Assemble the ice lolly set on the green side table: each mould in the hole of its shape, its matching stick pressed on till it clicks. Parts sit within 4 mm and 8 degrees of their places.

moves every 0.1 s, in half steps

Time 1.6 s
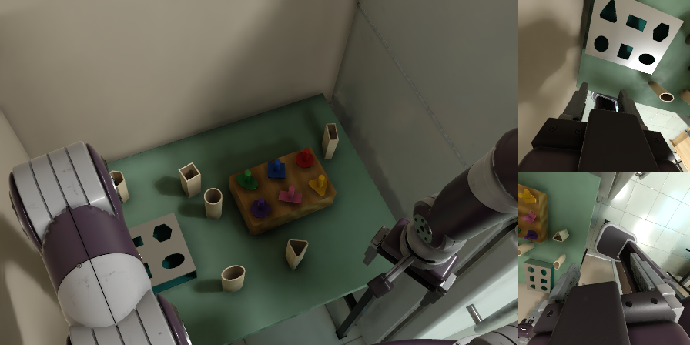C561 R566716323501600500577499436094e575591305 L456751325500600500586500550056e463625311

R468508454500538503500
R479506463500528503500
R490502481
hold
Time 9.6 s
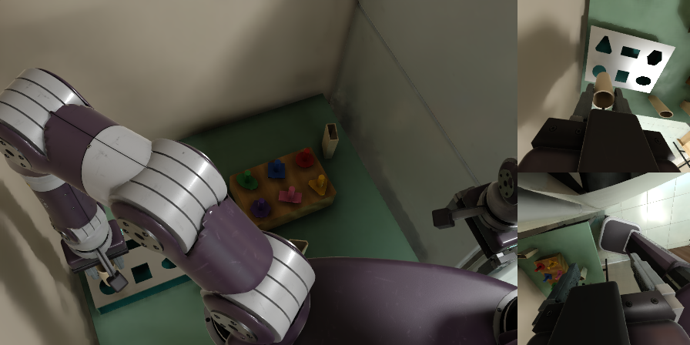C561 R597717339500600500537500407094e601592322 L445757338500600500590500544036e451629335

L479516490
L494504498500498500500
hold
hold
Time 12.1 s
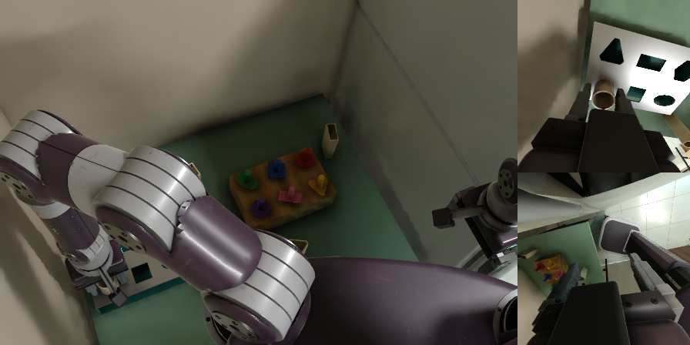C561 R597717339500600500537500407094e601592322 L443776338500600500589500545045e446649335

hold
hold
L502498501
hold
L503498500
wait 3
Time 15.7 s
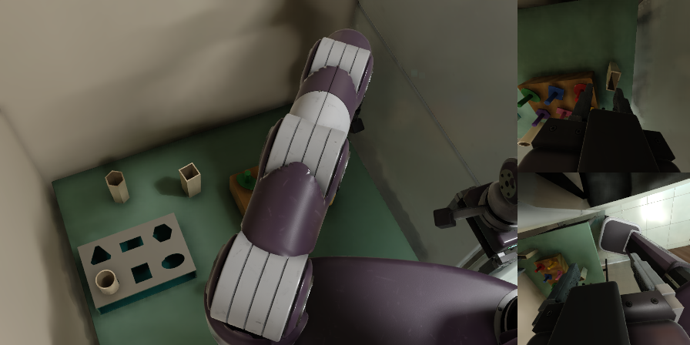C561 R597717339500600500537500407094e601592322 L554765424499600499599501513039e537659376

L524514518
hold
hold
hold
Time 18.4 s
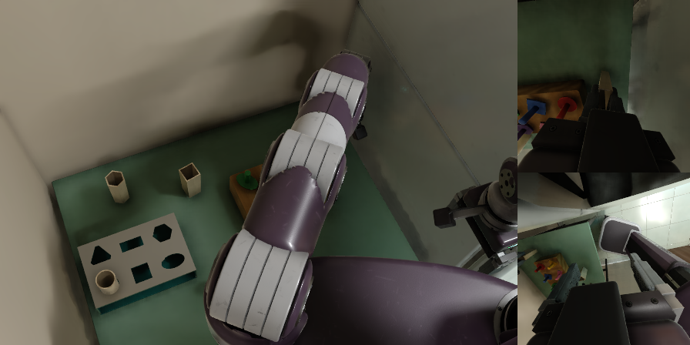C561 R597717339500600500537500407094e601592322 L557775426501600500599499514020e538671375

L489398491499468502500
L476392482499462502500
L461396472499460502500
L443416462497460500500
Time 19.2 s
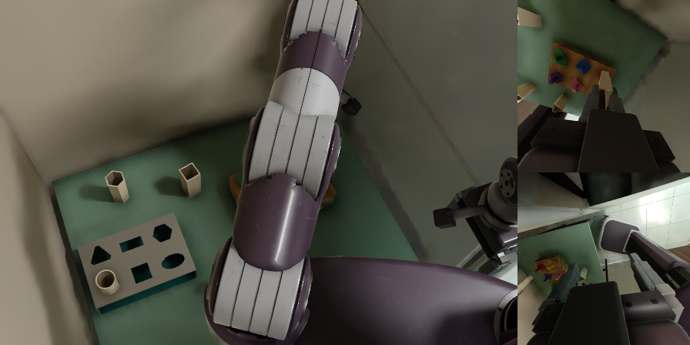C561 R597717339500600500537500407094e601592322 L535744412500600501576499565020e526631371

Re501500498 L404500437499460502500e444464494
L404500437497460500500
L404500437499460502500
L403502435499460502500
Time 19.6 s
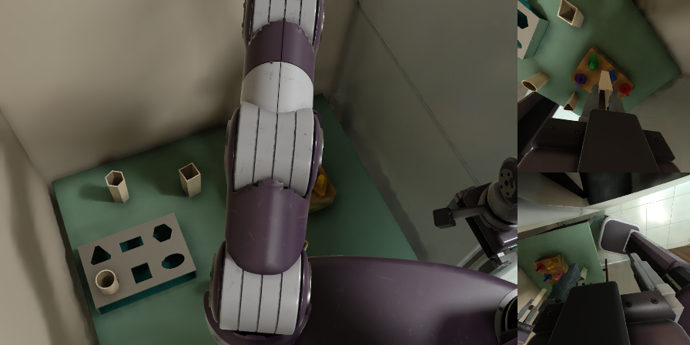C561 R597717339500600500537500407094e601592322 L515745400500600501554499584020e513624369

L403500435500460500500
L404500437500460500500
L404502437499460502500
L404502437499460502500
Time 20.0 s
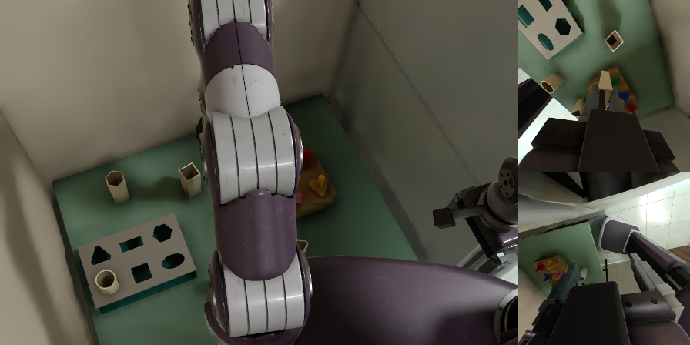C561 R597717339500600500537500407094e601592321 L497745389501600501531499595020e498621365

L404500437499460502500
L404500437499460502500
L404502437499460502500
L406502435499460502500
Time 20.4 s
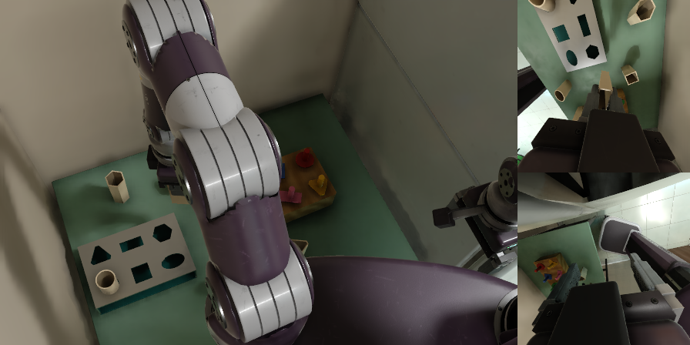C561 R597717339500600500537500407094e601592322 L475746375501600501499499600020e482620358

L406504435499460502500
L410516439499460502500
L418536445499462502500
L439548458499466502500
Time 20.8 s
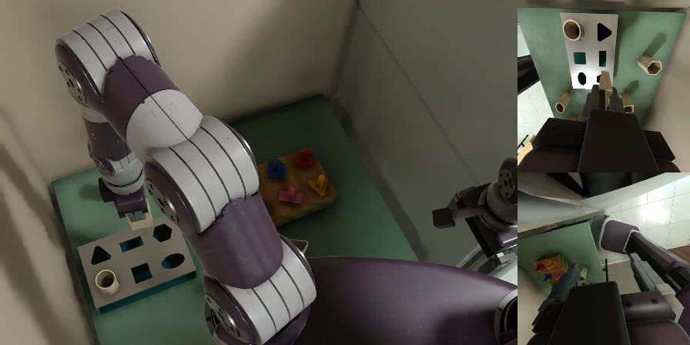C561 R597717339500600500537500407094e601592321 L456750363501600501471500596020e466624350

L465554476500474503500
L487542491500484503500
L500520497
hold
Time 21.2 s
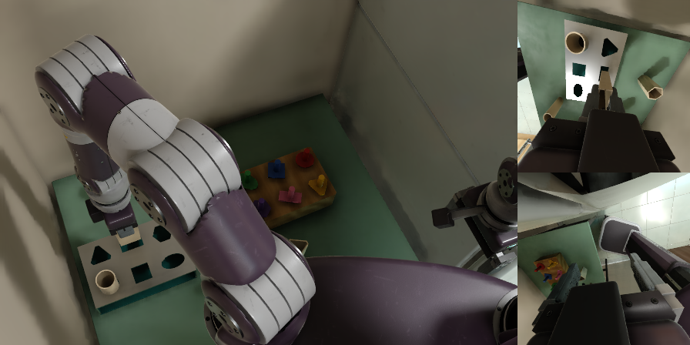C561 R597717339500600500537500407094e601592321 L451758360500600500459500591020e461632349

hold
hold
hold
hold
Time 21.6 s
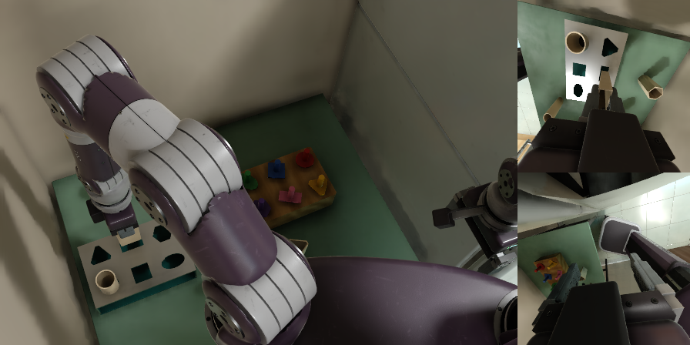C561 R597717339500600500537500407094e601592322 L451758360500600500459500591020e461632349

hold
hold
L503516500
L500532500
L500532500
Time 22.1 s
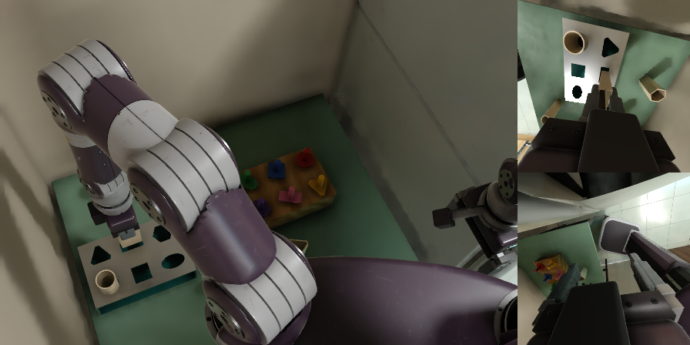C561 R597717339500600500537500407094e601592321 L451762360500600500459500591020e460636350

L500524500
L501518498
L501516498
L503518497
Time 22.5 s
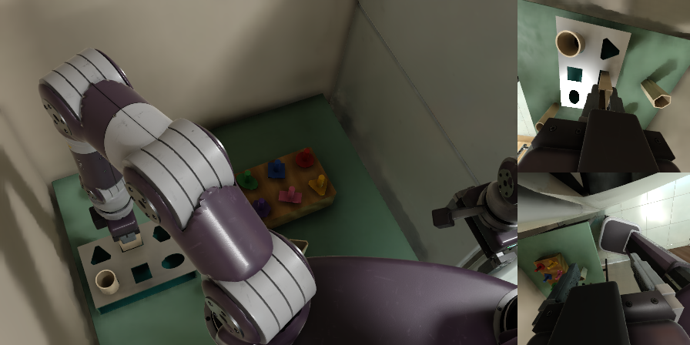C561 R597717339500600500537500407094e601592322 L451767360500600500459500591020e459640351

L501518498
L501518498
L501518498
L501520498
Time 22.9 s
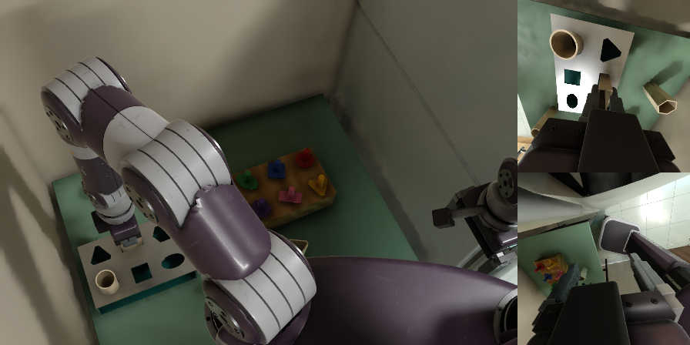C561 R597717339500600500537500407094e601592322 L451771360500600500459500591020e459645352

L501522498
L503520500
L503516500502500501510
L501508498502500501509
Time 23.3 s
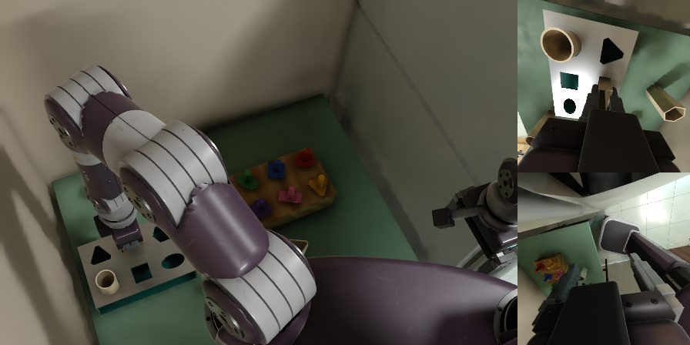C561 R597717339500600500537500407094e601592322 L451776360500600500459500591021e458649352

hold
hold
hold
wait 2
L501466498
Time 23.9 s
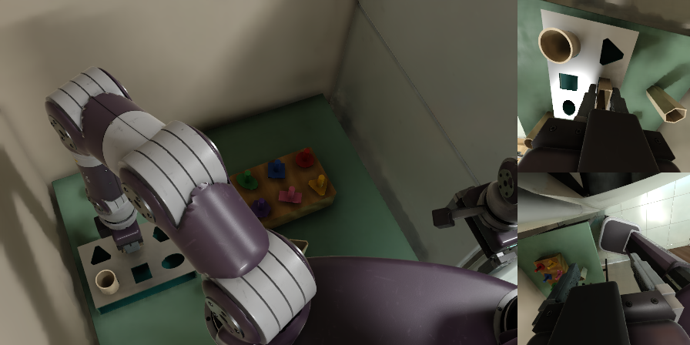C561 R597717339500600500537500407094e601592322 L451776360500600501459499591029e458650352

L507438498
L536438489500502500500
L569456478500504500500
L590474472500506500500
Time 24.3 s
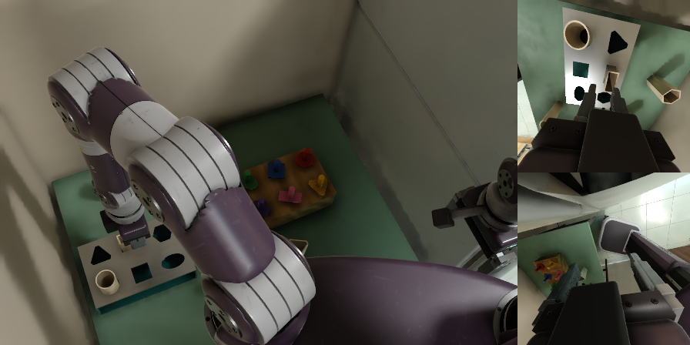C561 R597717339500600500537500407094e601592322 L458765358499600501460499592029e463638352

L597486470498506499518
L598494468500504497500
L598496468501504498500
L598496468501506498500
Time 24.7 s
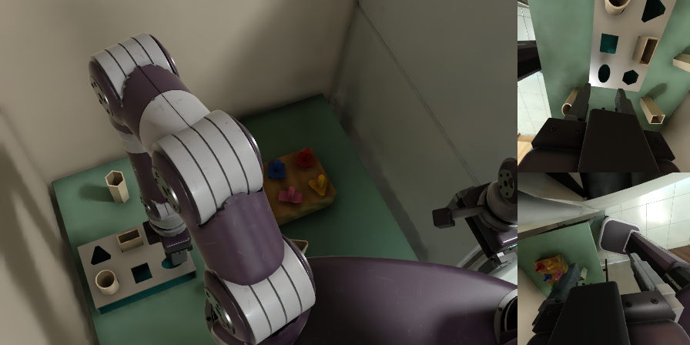C561 R597717339500600500537500407094e601592322 L478764351499600501463499593047e475637356

L597496467
L595498468498504499500
L591502470500506497500
L572512477
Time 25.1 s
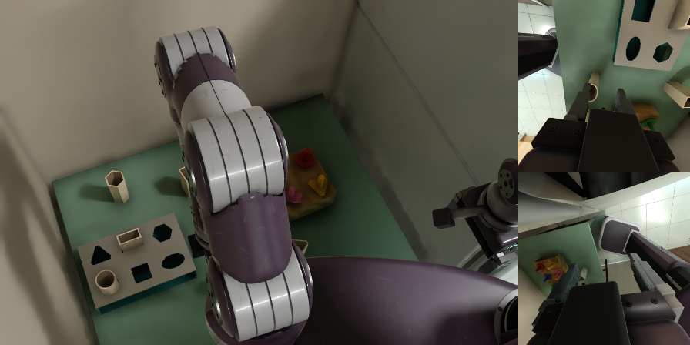C561 R597717339500600500537500407094e601592322 L497764345499600500467500594047e492639362

L548518483501504498500
L525514490
Le498522543
hold
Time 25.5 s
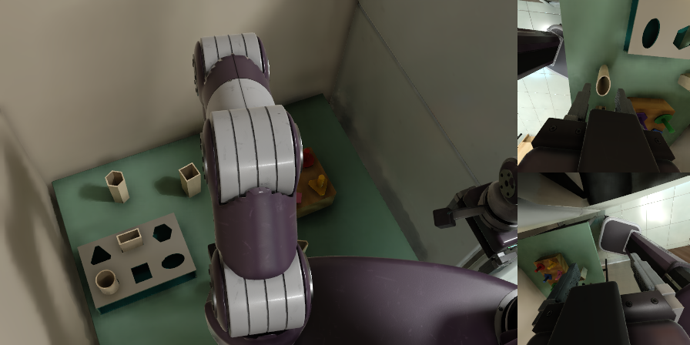C561 R597717339500600500537500407094e601592321 L504766343499600501468499595047e500643364

hold
L500524500
L500546500
L498550499
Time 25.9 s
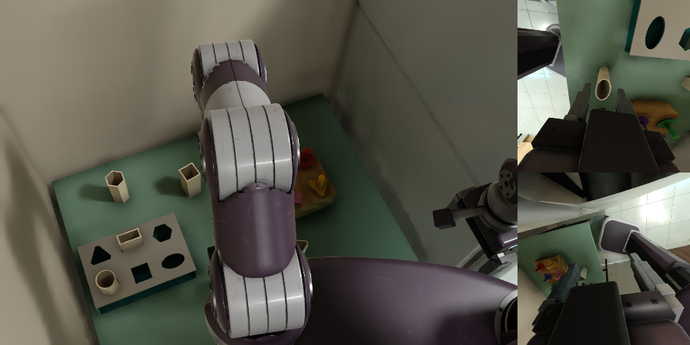C561 R597717339500600500537500407094e601592321 L504771343500600500468499595047e500648365

L498540499
L500522497
L501506498
hold
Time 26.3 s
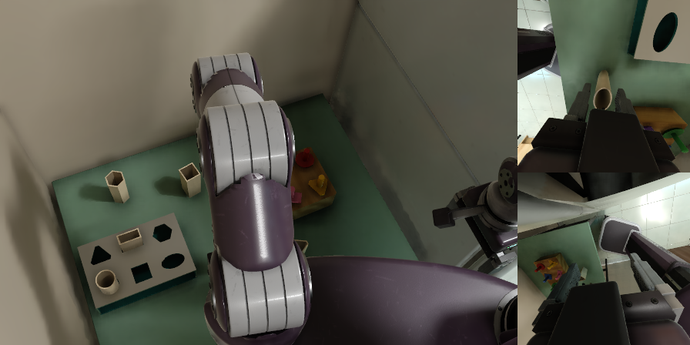C561 R597717339500600500537500407094e601592322 L504777343500600500468500595047e499654366

L501498498500500500471
hold
hold
hold
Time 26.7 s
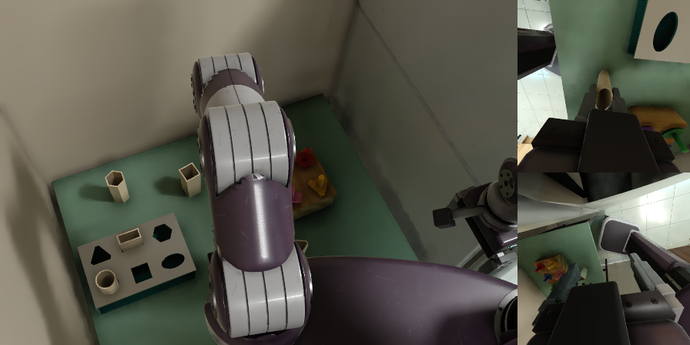C561 R597717339500600500537500407094e601592322 L504777343500600500468500595028e499654366

L498494499
L497468500
L492442501500498500500
L471426507500494500500
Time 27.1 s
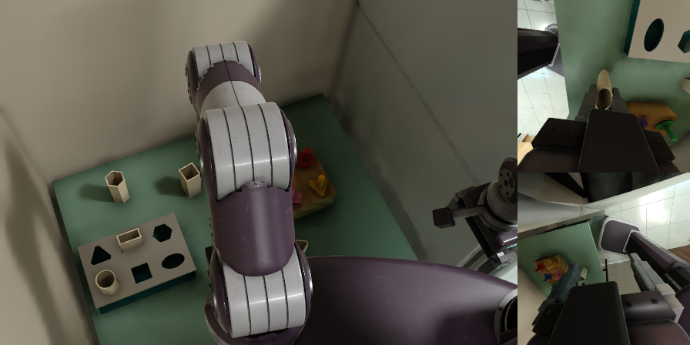C561 R597717339500600500537500407094e601592322 L502769343500600501467499595028e498647365

L448422511500492500500
L426436519500494500500
L410454523499494502500
L403470525499492502500
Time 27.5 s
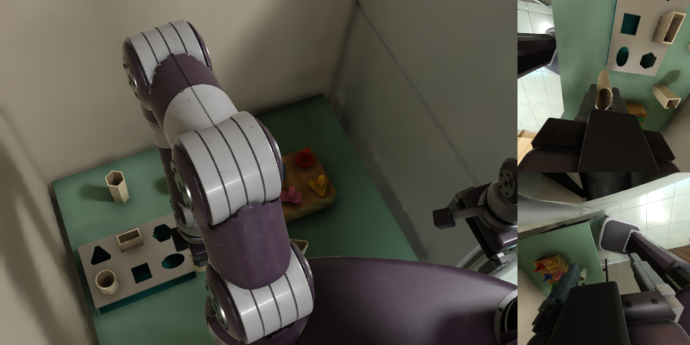C561 R597717339500600500537500407094e601592322 L486757348501600501462499593028e483631357

L408482524499492502500
L432500518
L460514510499496502500
L483514504
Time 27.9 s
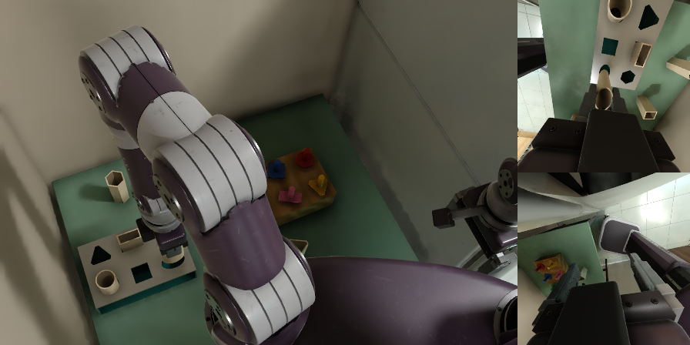C561 R597717339500600500537500407094e601592321 L473758351500600500459500591028e472630352

hold
hold
hold
L502516501502502501500
